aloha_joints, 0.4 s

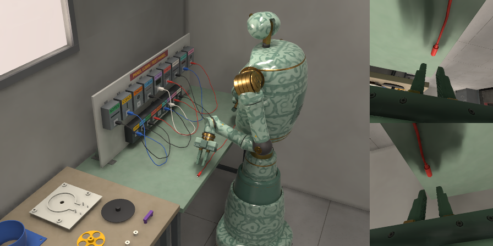R joints -21 5 -12 125 9 -135 144, 220 -334 68, -1 -64 -77, 100 0 -1, 21. L joints -21 3 -11 124 6 -131 141, 221 330 66, 0 65 -76, -100 0 0, 21. Torso joints 422. Base. Camera -445 1854 1290, 38 -77 -51, -90 -45 0
[-0.371, 0.058, -0.189, 2.167, 0.097, -2.291, 2.453, 0.19, -0.363, 0.093, -0.217, 2.177, 0.164, -2.362, 2.514, 0.19, 0.422, 0.000, 0.000, 0.000]

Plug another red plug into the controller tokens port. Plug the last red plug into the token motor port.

[-0.371, 0.060, -0.186, 2.166, 0.101, -2.289, 2.452, 0.19, -0.363, 0.090, -0.220, 2.177, 0.162, -2.365, 2.515, 0.19, 0.422, 0.000, 0.001, 0.000]
